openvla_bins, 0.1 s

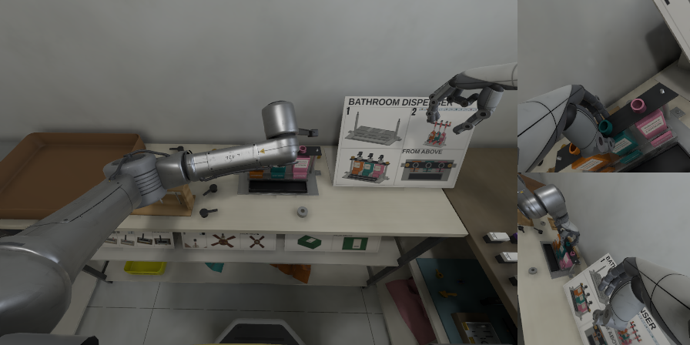R 423 -114 509, 0 63 77, -55 -64 53, 36, tips 14 24 134, 26 77 136, 7 77 135, -11 43 71. L 67 -78 747, 1 62 79, -1 79 -62, 37, tips 14 -23 134, 25 -76 135, 7 -76 135, -11 -47 60. Base. Head 1 51. Camera 651, 0 -63 -78

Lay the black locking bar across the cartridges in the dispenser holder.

128 128 128 128 128 128 90 128 128 128 128 128 128 128 128 128 128 128 128 128 128 128 128 128 128 91 128 128 128 128 128 128 128 128 128 128 128 128 128 128 128 128 128
